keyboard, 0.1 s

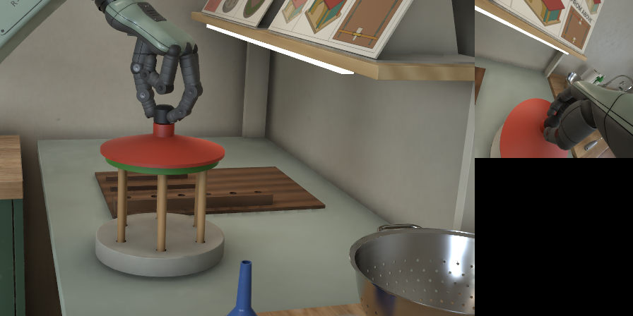R -99 204 1058, 0 100 1, 92 0 -39, 23, tips 21 35 148, 31 77 150, 8 78 149, -14 52 67. Base. Camera 436, 1 25 97, 100 -5 0

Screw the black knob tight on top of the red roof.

> e7 x2 thumb -1 -5 1 index 1 3 1 middle 0 4 1
